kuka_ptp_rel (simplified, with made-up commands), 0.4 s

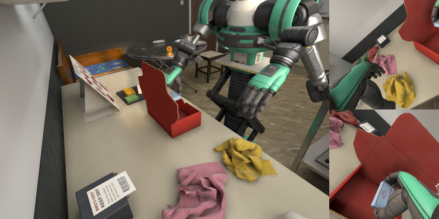R joints 41 13 -48 107 9 -100 52, 484 -5 928, -4 0 -100, 100 -5 -4, 71, tips 15 6 125, 21 92 126, 4 92 126, -13 92 122, -27 88 110. L joints 1 33 21 137 41 -99 10, 392 320 993, 0 0 -100, -100 5 0, 78, tips 15 0 124, 21 -93 125, 4 -93 125, -13 -94 121, -27 -95 107. Torso joints 288. Base. Camera 857 562 1298, -42 -73 -54, -84 54 -8

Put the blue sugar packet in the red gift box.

R: PTP_REL {A1 0.36, A2 -5.14, A3 -8.64, A4 -10.76, A5 -5.27, A6 8.69, A7 6.87}
R: GRIP(56.3)
L: PTP_REL {A1 0.16, A2 0.07, A3 -0.05, A4 0.08, A5 0.03, A6 -0.16, A7 0.12}
L: GRIP(77.7)
